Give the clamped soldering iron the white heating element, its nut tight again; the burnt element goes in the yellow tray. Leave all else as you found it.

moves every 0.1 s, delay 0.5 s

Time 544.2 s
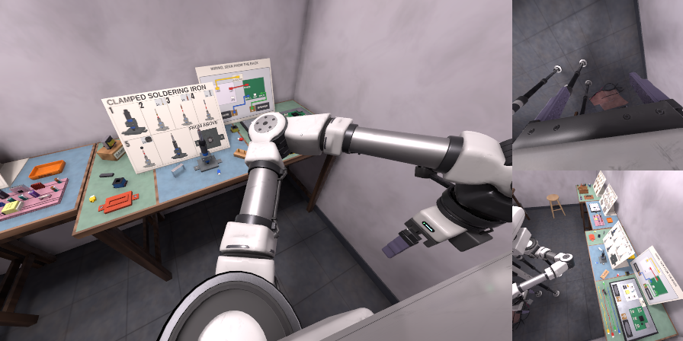C546 R581596286500600500596500529110e507558334

hold
R500498500
R500493500e500493500
R500487500e500486500
R500480500e500480500
R500476500e500477500
R500472500e500474499
R500474500e500476499
R500479500e500480500
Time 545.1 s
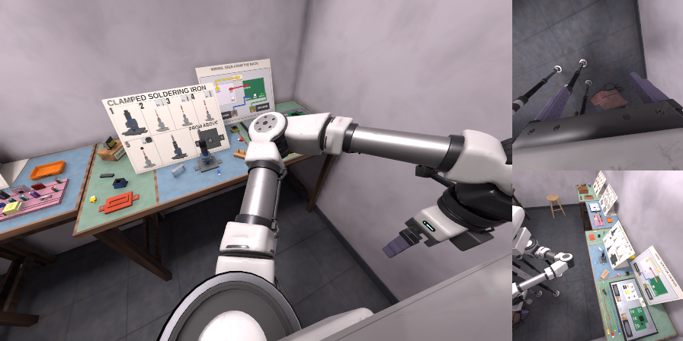C546 R581596286500600500596500529110e507559333

R500481500e500481500
R500483500e500482500
R500483500e500483500
R500483500e500483500
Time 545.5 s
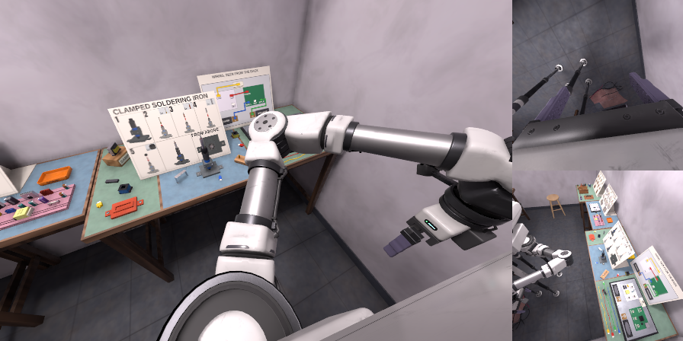C546 R581594286500600500596500529110e507558333

R500482500e500482500
R500483500e500482500
R500482500e500482501
R500480500e500480501
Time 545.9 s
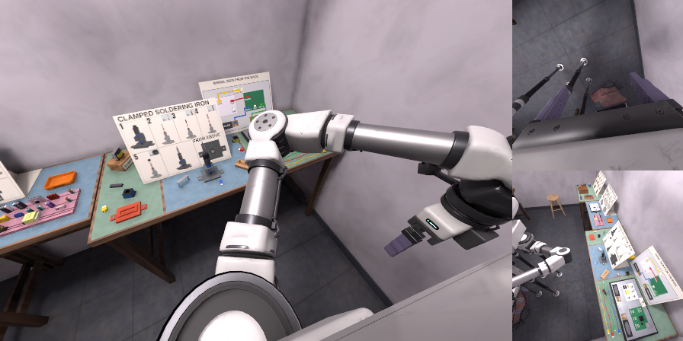C546 R581594286500600500596500529110e507558333

R500477500e500477500
R500479500e500478500
R500484500e500481501
R500491500e500488501
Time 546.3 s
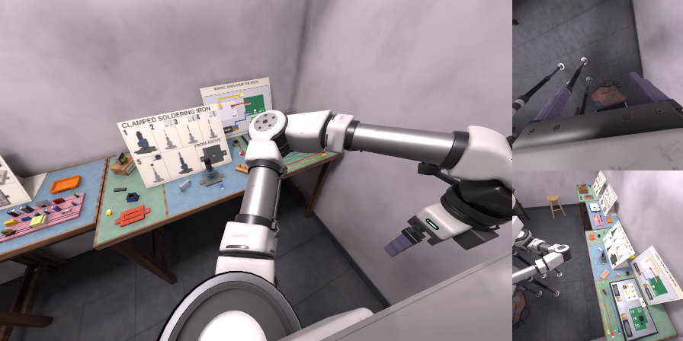C546 R581594286500600500596500529110e507558333

hold
hold
hold
hold
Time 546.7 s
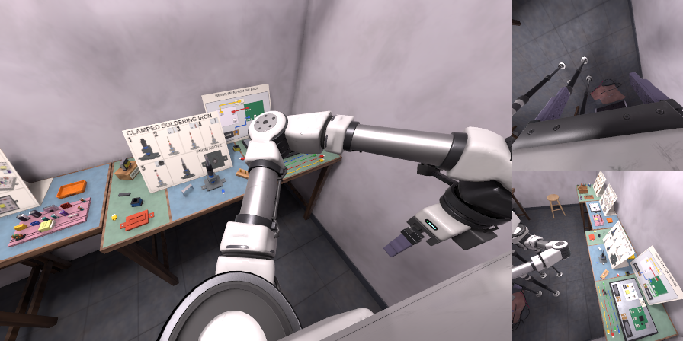C546 R582596286500600500596500529110e507558333

hold
R495500503500500500460e492496500
R488500506500500500460e482491500
R477501511500500500460e468490501
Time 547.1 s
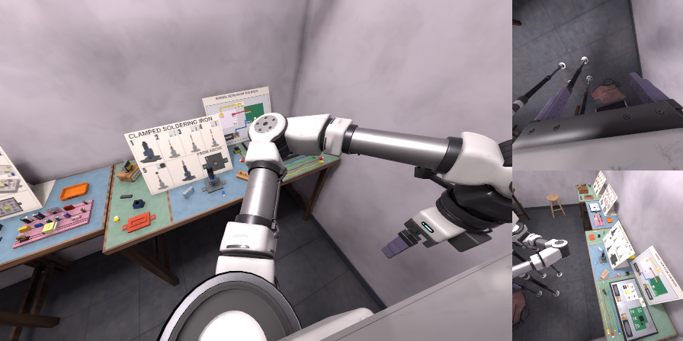C546 R581597286500600500596500529110e507558334

R467501517e458497502
R458502522500500500460e445496499
R452502525500500500463e436496495
R449502527e434503492
R448502527500501501500e433502486
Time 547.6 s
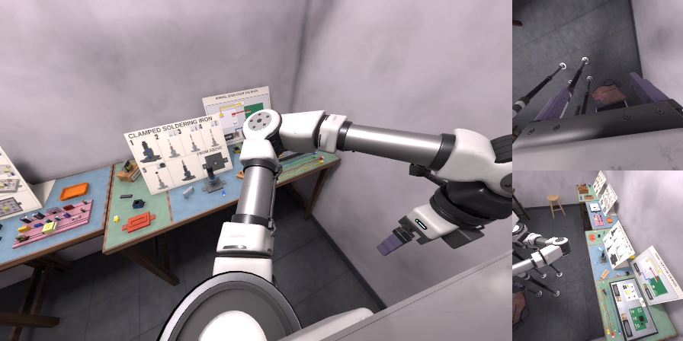C546 R578596288500600500596500529104e504556334

R448503527e434500480
R448503527e436502475
R448503526e438500469
R448503527e441502465
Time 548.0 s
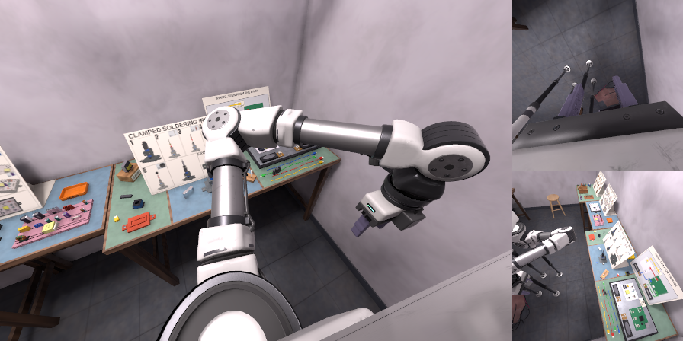C546 R561597297501600500596499529047e482555333

R448502527e446496459
R449502527500501500500e452504460
R449502527e458501458
R449503527e463501458
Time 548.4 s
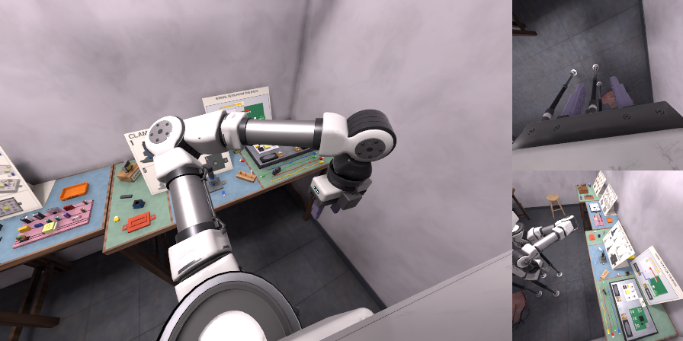C546 R539599308501600500596499528046e455556326

R448503527500500501500e469501460
R448503526e474496460
R448502526500501501500e479498464
R448502527e482505470
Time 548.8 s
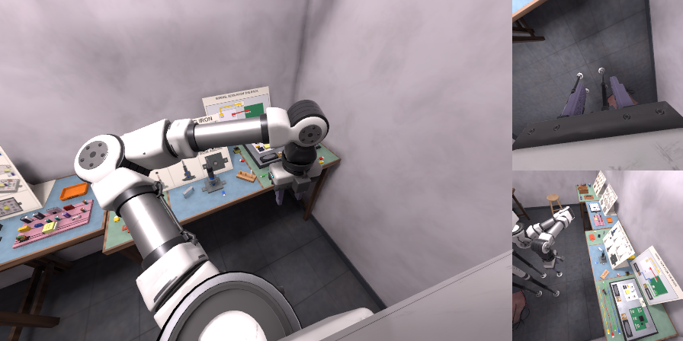C546 R518600319501600500596499527046e432557310

R449503526e486502473
R450503526e490493474
R457502522e493495481
R465501518e495502489
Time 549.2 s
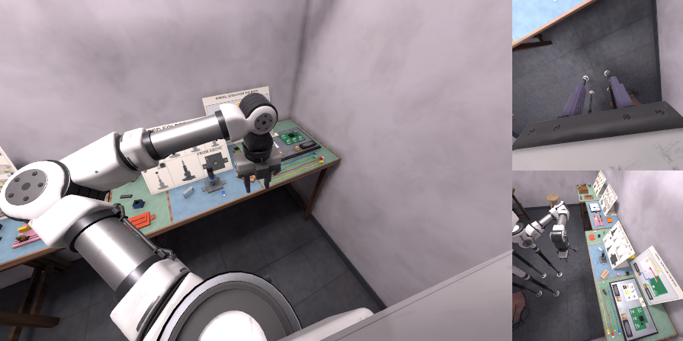C546 R497601330501600500596500527046e418557293

R477501512
R486501507
R494500504
hold
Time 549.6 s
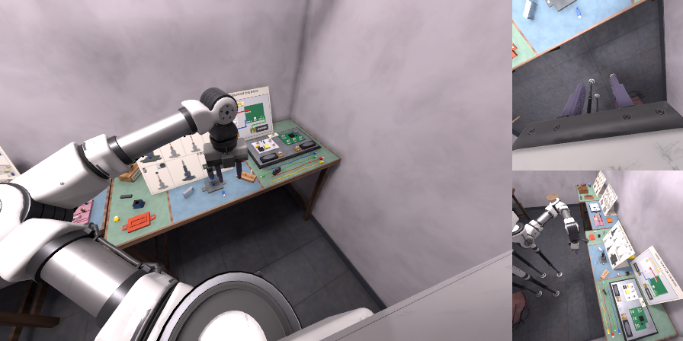C546 R476602341500600500596500527046e412557281

R500500500
hold
hold
B504503500
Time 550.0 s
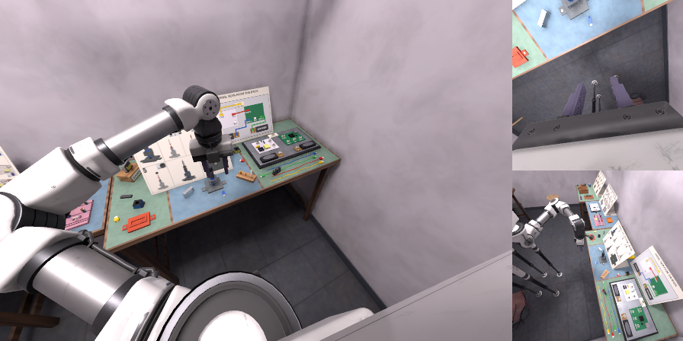C546 R467603346500600500596500527046e410558277

B511508500
B521515500
B529521500
B537527500
B543531500
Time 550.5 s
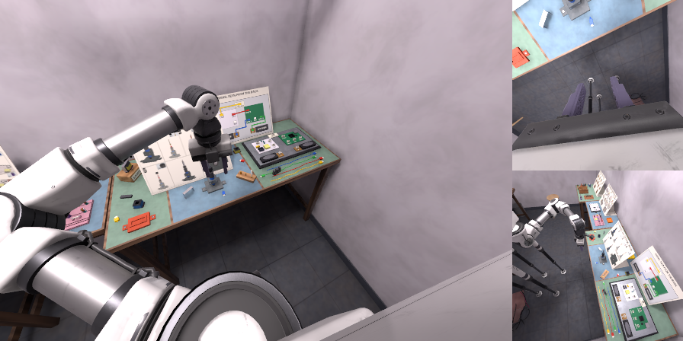C546 R467603346500600500596500527046e410558277

B548535501
B552538501
B555541501
B557542500
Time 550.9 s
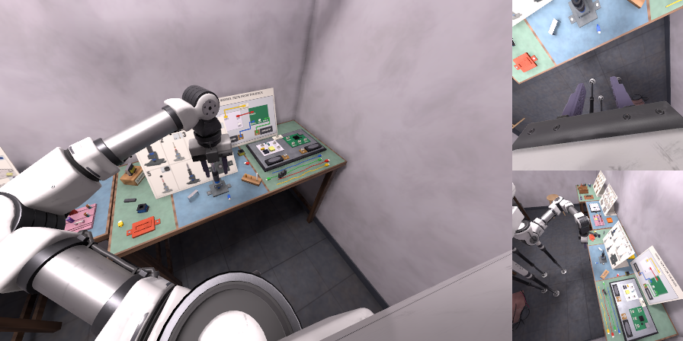C546 R467603346500600500596500527046e412558276

B558542500
B557541500
B555540500
B551537500
